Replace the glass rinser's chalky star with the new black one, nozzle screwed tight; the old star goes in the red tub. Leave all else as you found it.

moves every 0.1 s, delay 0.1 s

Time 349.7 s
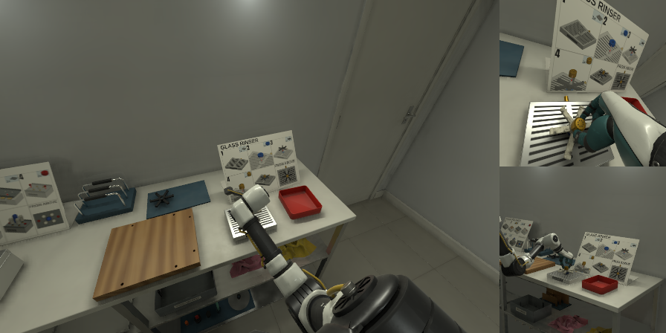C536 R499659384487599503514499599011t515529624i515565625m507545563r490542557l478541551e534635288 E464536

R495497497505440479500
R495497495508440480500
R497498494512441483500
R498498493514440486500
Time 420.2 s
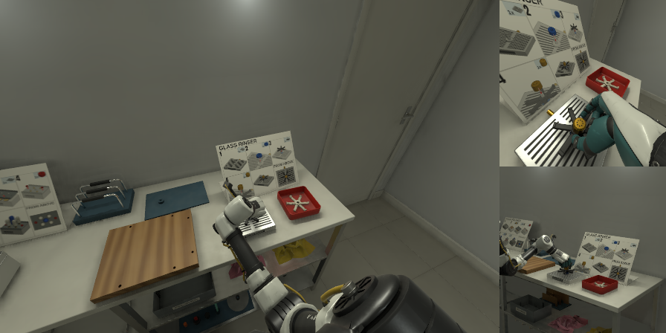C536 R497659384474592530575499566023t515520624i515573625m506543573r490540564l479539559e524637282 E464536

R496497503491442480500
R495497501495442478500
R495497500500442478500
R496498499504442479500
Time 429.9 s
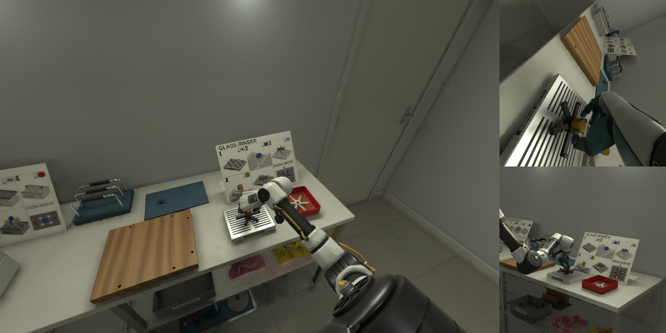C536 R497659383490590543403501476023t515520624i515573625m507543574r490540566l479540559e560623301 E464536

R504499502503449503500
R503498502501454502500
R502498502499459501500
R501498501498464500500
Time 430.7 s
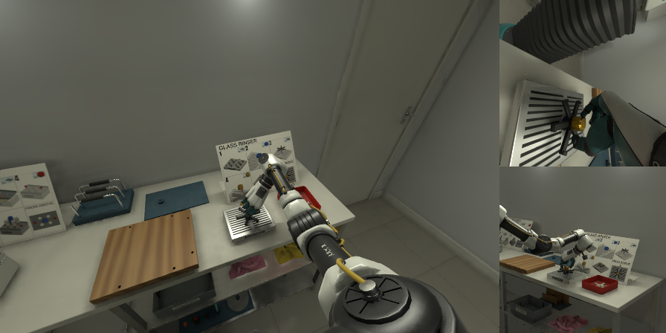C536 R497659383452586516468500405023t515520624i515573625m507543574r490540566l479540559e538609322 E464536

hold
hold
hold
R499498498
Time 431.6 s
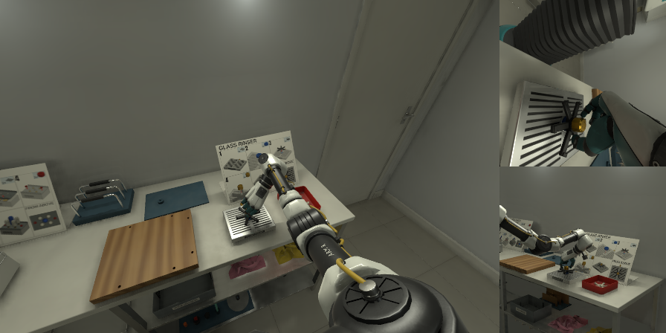C536 R497659383453587516468500405022t515521624i515572625m507543574r490540566l479540559e537609322 E464536

Rt500504500i500495500
Rt500503500i500494500
Rt500503500
Rt500503501i500499500
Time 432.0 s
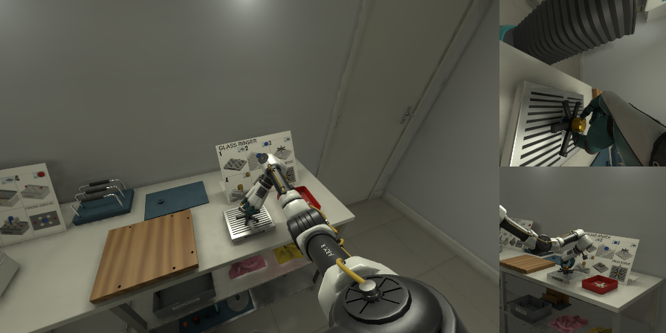C536 R497659383453587516468500405015t515526624i515567626m507543574r490540566l479540559e537609323 E464536

Rt500504500
Rt500500499i500497499
Rt500506498i501489497m499500499r500500499
Rt501510497i502485496m500500497r500500497l500500497
R500498498500503499500
R500498498501515499500t501512497i502485496m500500497r500500497l501500497
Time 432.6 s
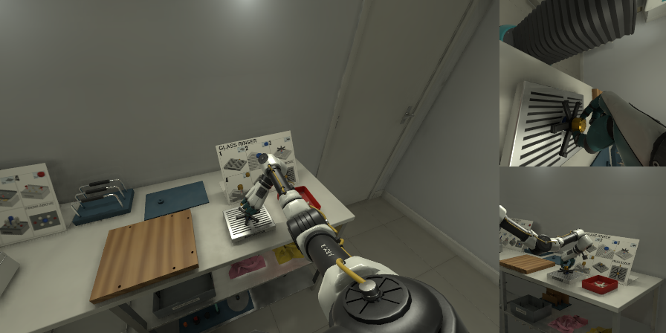C536 R497659383453587516468500405012t515527624i515566625m506543573r490540565l479540558e537609322 E464536

R500498497501528500500t501513497i502485496m500500497r500500497l501501498
R499498495500536500500t501515496i503482495m500500497l501501498
R498498495499541500500t501517495i503480493m500500497r500500497l500500498
R496498496498547499500t502518495i503479493m500500497r500500497l500500498
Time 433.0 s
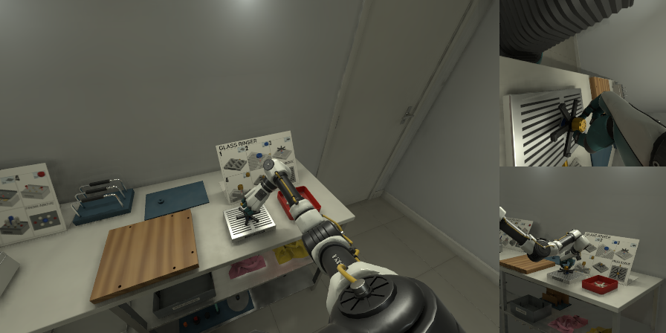C536 R497659383461587530441501419011t515528624i515565625m507544569r490540562l479540555e550615315 E464536

R495497496497551498500m500500497l500500498
R495497497495553498500m500500497r500501497l500501498
R495497499493553499500
R495497500491554500500m500501498l500501499
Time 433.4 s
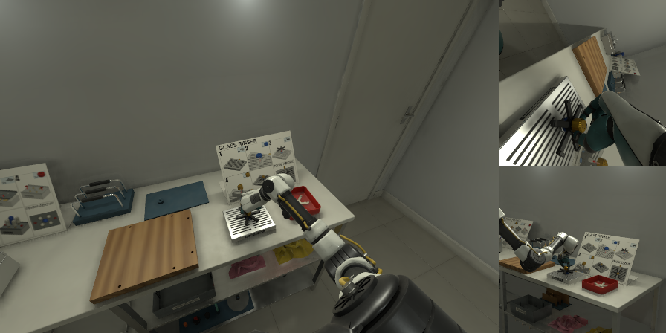C536 R497659383491590542402501479011t514528624i515564625m507544565r490540558l479541552e559624299 E464536

R496497501489555502500
R497497502486557505500t504519494i503481493m500501498r500501499l500501499
R498497503484559509500
R500497502484560513500
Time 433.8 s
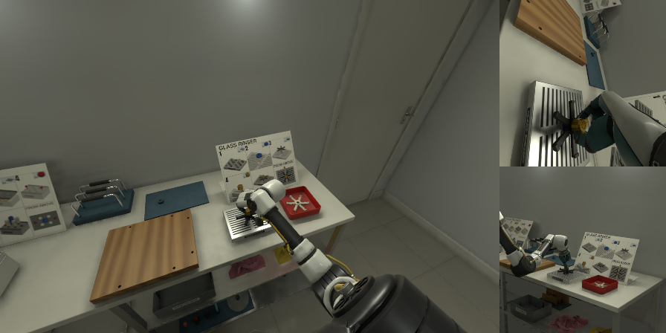C536 R496659383512596527409499541011t514528624i515564625m507545563r490541557l478542551e550630294 E464536

R501497502486560516500i503481494r499502499
R503497501490560518500
R503497499494561520500
R503498497499561521500
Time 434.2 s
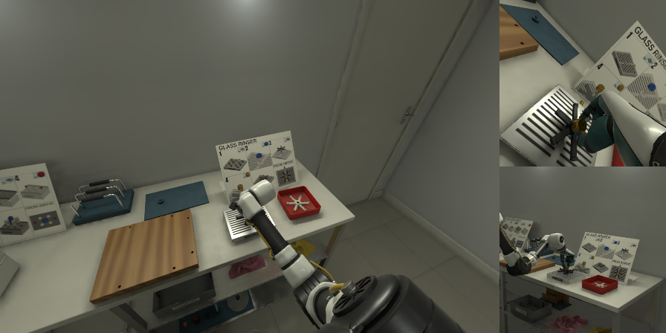C536 R497659384502600501464500593011t514528624i515564625m507545562r490543556l478542551e539633292 E464536

R503499496502560522500
R502499495507560521500
R501500494511560520500
R499500493514560516500
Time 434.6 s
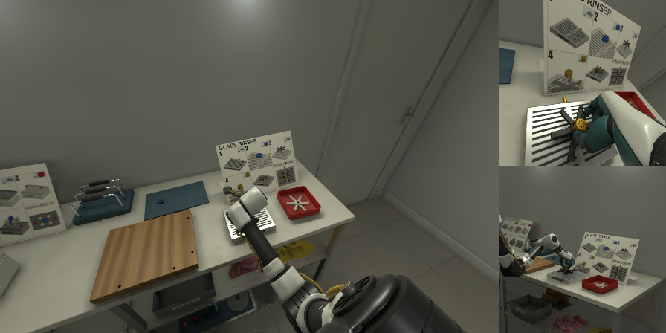C536 R497659383475596515551499586011t514528624i515564626m507545562r490543556l478542551e528637283 E464536

R497500493514560512500
R495500495511560506500
R494499496507560502500
R493499498503556500500
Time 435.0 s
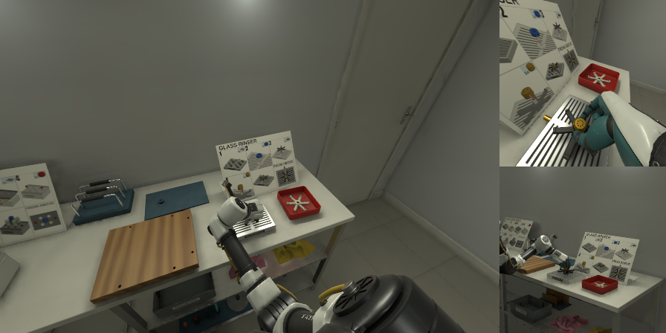C536 R497659383484588545594500534011t515529624i515564626m507545562r490543556l478542551e515636282 E464536

R494498499501550500500
R494498500500545500500
R496498500500535500500
R497498499500520500500
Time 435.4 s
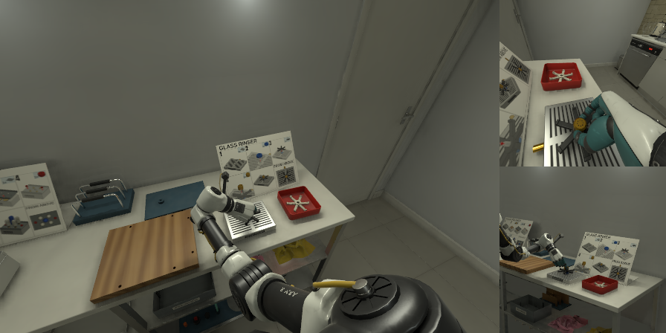C536 R497659383517586548595500468011t514529624i515565626m507545562r490543556l478542551e499623298 E464536

Rt505517495
hold
hold
R499498499500499500500t502509498i502490497
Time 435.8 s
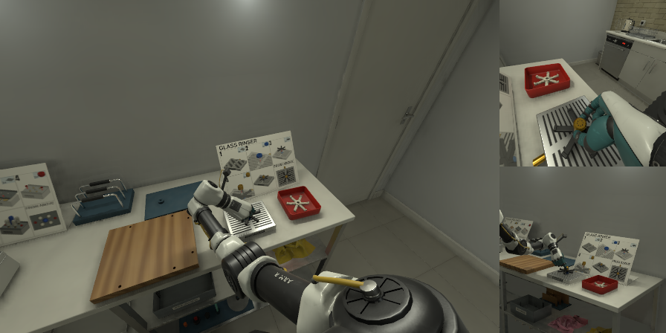C536 R497659383525586544588499452011t515529624i515565626m507545562r490543556l478542551e496617303 E464536

R499498499500498500500t499500500i500501500
R499498498500494500500t499498500i500502500
R500498498500489501500t500496500i500504500
R502499498500477501500t500492500i500507500m500499503r500499502l500499501
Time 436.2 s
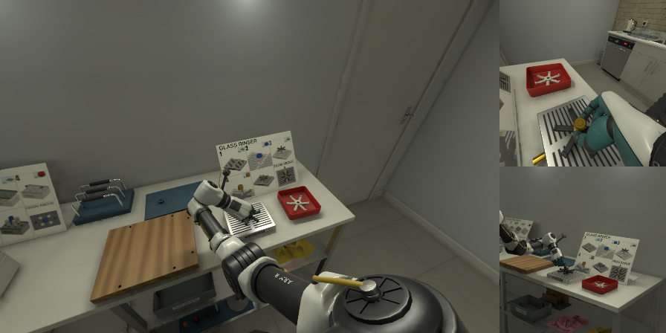C536 R497659383523586545589499455013t515528624i515567626m507545562r490543556l478542551e497618302 E464536

R504499498500465500500t500494500i500507499m500498507r501497503l501498505
R505499497500454499500i500504499m500499509r500499505l500499503
R505497498499447499500i500500499m500499507r500499503l501498505
R506497500497441498500i500499500m499501505r500501505l500500503
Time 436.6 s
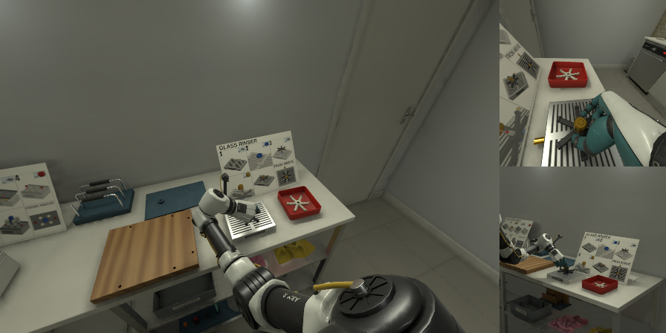C536 R497660383499587549600500503022t515521624i515574625m507543570r490541560l478541554e509633286 E464536

R505496502492439496500r500499505l500500503
R502496504488440491500m500501502r500499505l500500502
R499496505487442486500i500499500r500500502
R497497504488442482500m500500501r500500501
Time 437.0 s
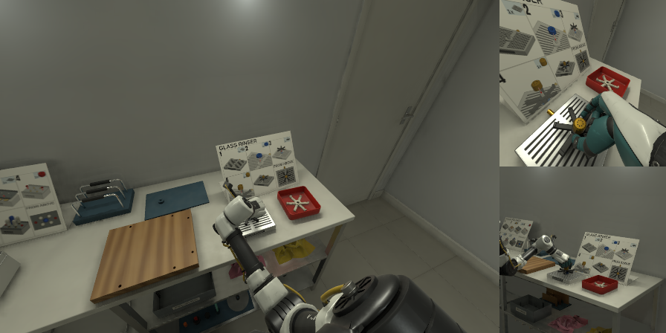C536 R497659384474593525568499573023t515521624i515574625m506544573r490540565l478540558e527637284 E464536

R496497503491442480500l501500501
R496497501495442478500
R496497500500442479500
R496498499504442479500l500499501
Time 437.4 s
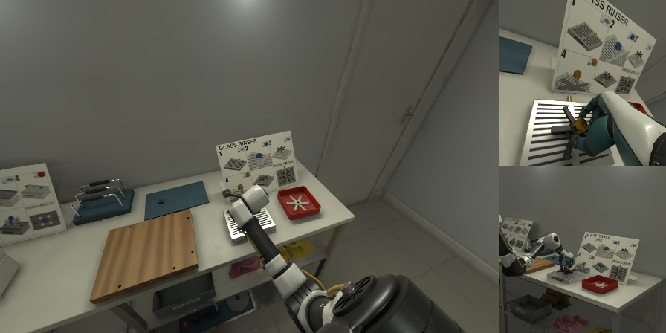C536 R497659383488599501506499600022t515521624i515573625m506544574r490540566l479540559e535635289 E464536

R497499497507442480500
R498499496511442482500
R499499495514442485500
R500500495516442489500
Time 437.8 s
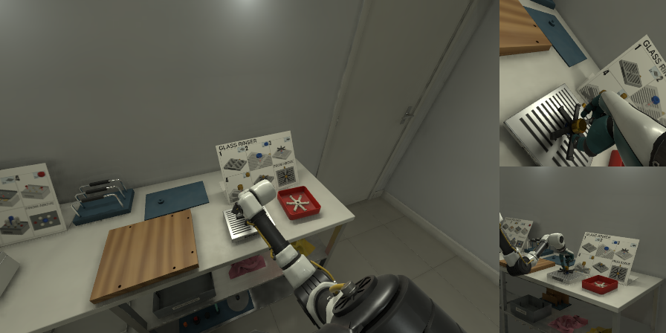C536 R496659383513598514428500569022t515521624i515573625m506544574r490540566l478539560e545632293 E464536

R502500495516443493500
R504500496514445496500
R505500497511447499500
R504500499508448501500
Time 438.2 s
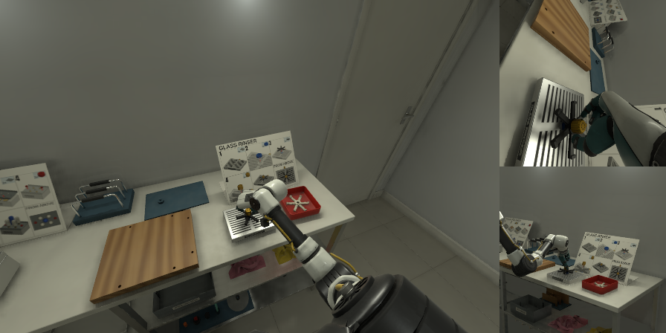C536 R496659383504592539400500510022t515521624i515573625m506544574r490540566l478539560e556627296 E464536

R504499500506448502500
R504499502504447503500
R504499502502449503500
R503498502501454502500
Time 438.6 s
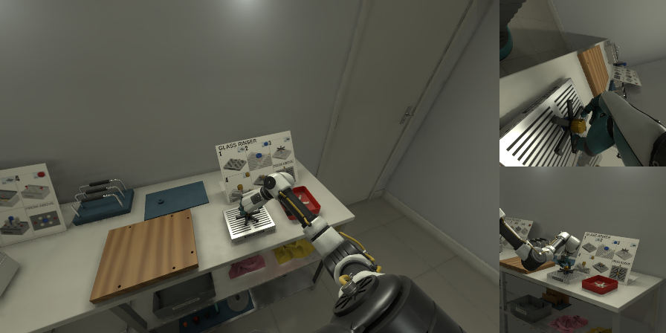C536 R497659383470587539422501437022t515521624i515573625m506544574r490540566l478539560e555617311 E464536

R502498502500459501500
R501498501499464500500
R500498499498477499500
hold
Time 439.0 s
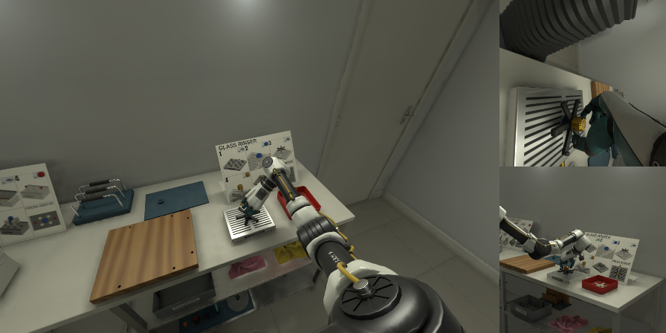C536 R497659384453586521460501408022t515521624i515573625m506544574r490540566l478539560e541611320 E464536

R501498497
hold
hold
hold
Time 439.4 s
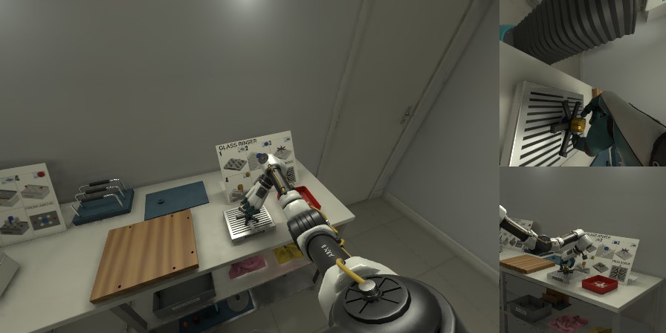C536 R497659383453587517467500406022t515521624i515573625m506544574r490540566l478539560e538609322 E464536

Rt500504500i500496500
R499498498500499500500
Ri500496500
Rt500503500i500496500
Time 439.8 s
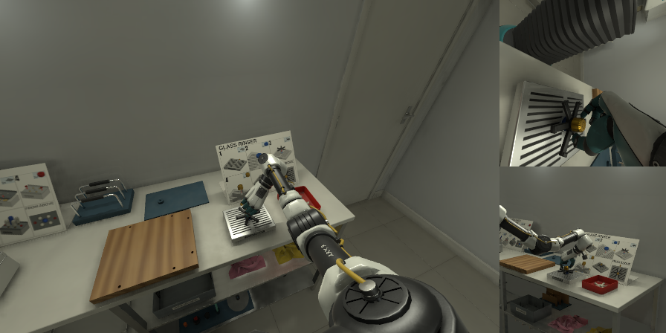C536 R497659383453587516467500405019t515523624i515571625m506544574r490540566l478539560e537609322 E464536

Ri500496500
Rt500503500i500496500
Ri500496500
Rt500503500i500498500
Ri500496499
Rt501510498i502489497m500500498r500500498l501501498
Rt502517495i503482494m500500497r500500497
Rt502518495i503481494m500500497l501500497
R500498498500504500500t501519494i502481493m500500497r500500497l501500497
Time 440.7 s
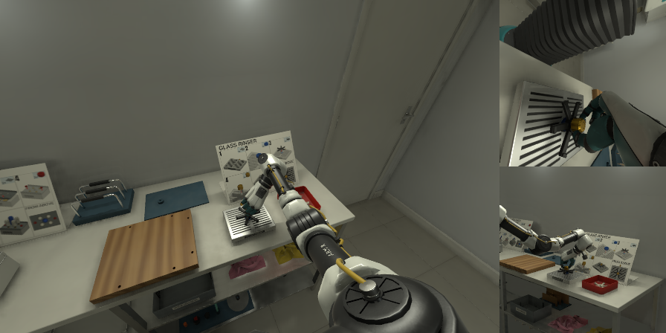C536 R497659383453587516468500405011t515528624i516565625m506544572r490540564l479540558e537609323 E464536

R500498498501516500500i502481494m500500497r500500497
R500498497501528500500t502519494m500500497l500500498
R499498496501535500500t501518495m500500497r500500497l500500498
R497498495499541499500
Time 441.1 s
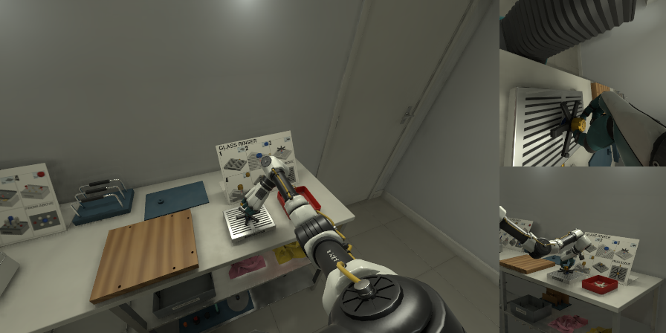C536 R497659383457587525451501413010t515529624i515565625m506544569r490540561l479540555e545613318 E464536

R496498496498547498500m500500497r500501497l500501498
R495498496496551498500
R495497497495553499500t502518494m500500497r500501498l500501498
R495497498494553499500
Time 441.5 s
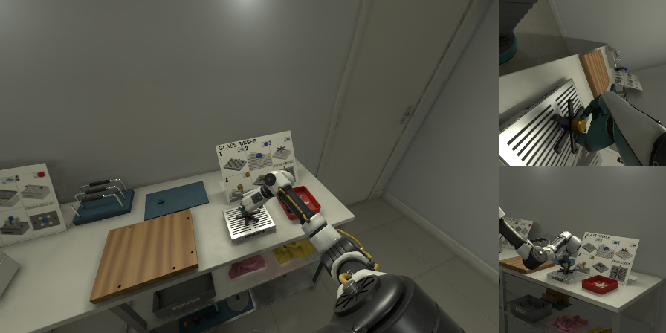C536 R497659383484589542407501462011t514528624i515565625m506544565r490541558l479540553e560622302 E464536

R495497500491554500500
R495497501488555502500m500501499r499501499l500501499
R496497502486557505500
R498497502484559508500
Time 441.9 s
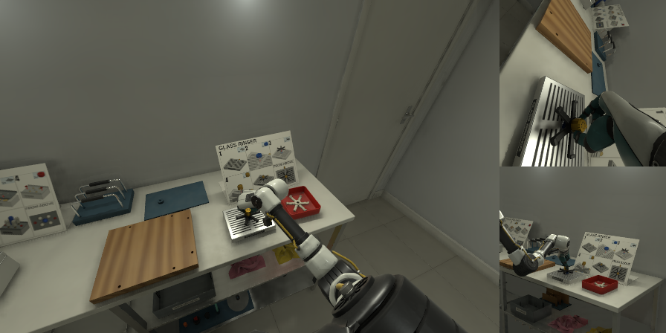C536 R496659383510595531405500532011t514528624i515564625m506544563r490541557l478541551e549630294 E464536

R500497502485560512500r500502499
R501497502486560516500
R502497501490560519500
R503498500494561520500
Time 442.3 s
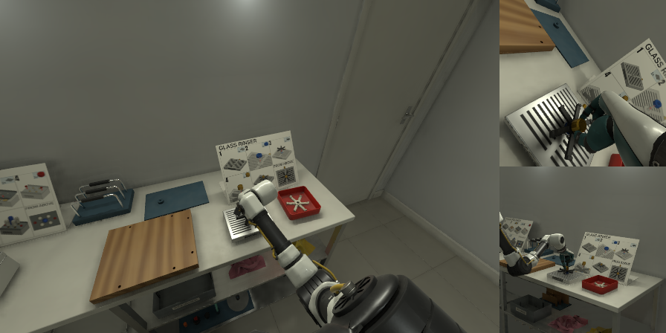C536 R497659383505600503455500589011t513528624i515564625m506545563r490543556l478542551e539633292 E464536

R503498498498560521500
R503498496502560522500
R502499495507560521500
R501499494510560519500t505518495
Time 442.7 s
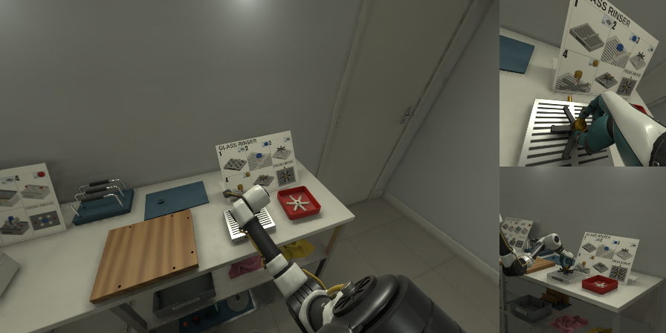C536 R497659383482598505523499597011t513529624i515565625m506545563r490543556l478542551e534636287 E464536

R499500493513561516500
R497500493514561512500
R495499494512560506500
R494499496507560502500
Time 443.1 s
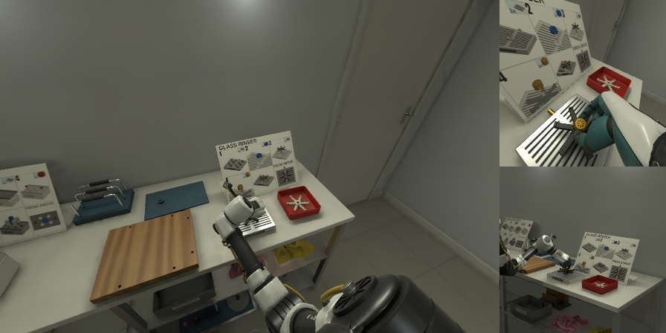C536 R497659383477590538586500552011t515529624i515565625m506545563r490543556l478542551e520637281 E464536

R493498498503556500500
R493498499501550500500
R494498500500545500500
R495498500500534500500
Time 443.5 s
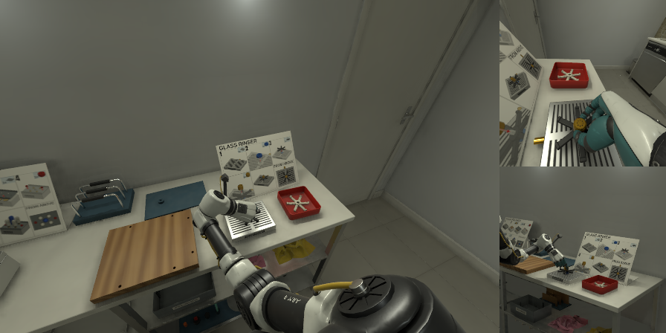C536 R497660383513586549597500474011t515529624i515565625m506545563r490543556l478542551e499623298 E464536

R497497499500520500500
hold
hold
hold
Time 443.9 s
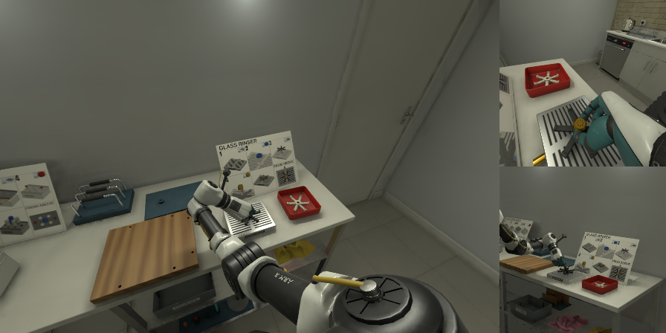C536 R497659383525586544587500452011t514529624i515565625m506545563r490543556l478542551e496617303 E464536

R499498498500499500500t502509498i502490498
R499498498500497500500t500501500i500500501
R499498498500494500500t500498500i500502500
R500498498500490500500t500496500i500504500
R501499498500477500500t500492500i500506499m500500502r500499502l500499501
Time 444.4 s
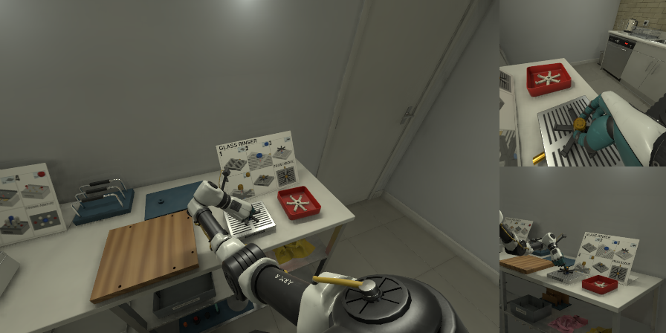C536 R497659383522586545590500456014t514528624i515568626m506545563r490543556l478542551e497620301 E464536

R503499498500464500500i500506499m500500506r500496504l501497503
R505498497499454500500t501496500i500503499r500499505l500499504
R506497498499448500500m500500506r500499503l500499503
R505497499499451499500i500499500m500499505r500501505l500501504
